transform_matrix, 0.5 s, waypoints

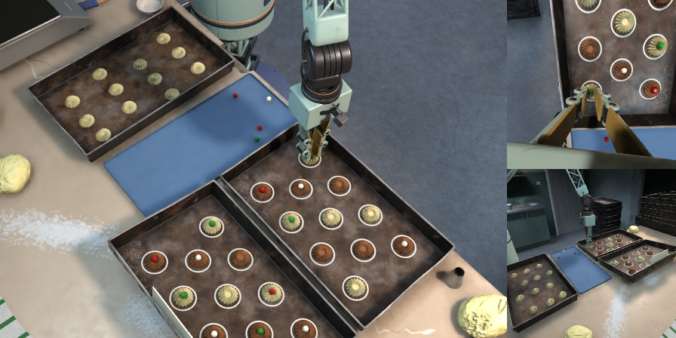R 429 -611 912, 0 0 -100, -67 -74 0, 20. Base. Camera 534 -1454 2111, -16 52 -84, 95 31 1
matrix: 0.743 -0.670 0.000 0.429 -0.670 -0.743 0.003 -0.611 -0.003 -0.002 -1.000 0.912; gripper: 0.020
base: 0.000 0.000 0.000

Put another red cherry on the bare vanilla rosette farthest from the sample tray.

matrix: 0.742 -0.670 0.000 0.397 -0.670 -0.742 0.004 -0.595 -0.002 -0.003 -1.000 0.952; gripper: 0.023
